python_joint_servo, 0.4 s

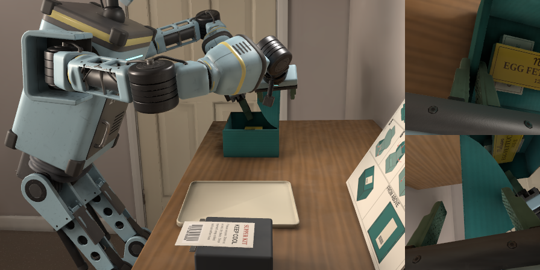R joints 108 37 -77 82 -59 61 -56, 595 -78 177, 5 79 -61, -100 1 -8, 76. L joints 135 34 -119 119 69 -65 90, 505 145 71, 42 0 -91, -1 -100 -1, 9. Torso joints 420. Base. Camera 584 -1270 390, -17 95 -26, 99 16 -5
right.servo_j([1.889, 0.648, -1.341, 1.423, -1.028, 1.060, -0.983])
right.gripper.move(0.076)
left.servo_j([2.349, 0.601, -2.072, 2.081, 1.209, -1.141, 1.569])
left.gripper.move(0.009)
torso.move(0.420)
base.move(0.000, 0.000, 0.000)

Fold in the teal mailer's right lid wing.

right.servo_j([1.891, 0.636, -1.347, 1.434, -1.044, 1.041, -0.958])
right.gripper.move(0.075)
left.servo_j([2.350, 0.601, -2.072, 2.082, 1.209, -1.140, 1.565])
left.gripper.move(0.000)
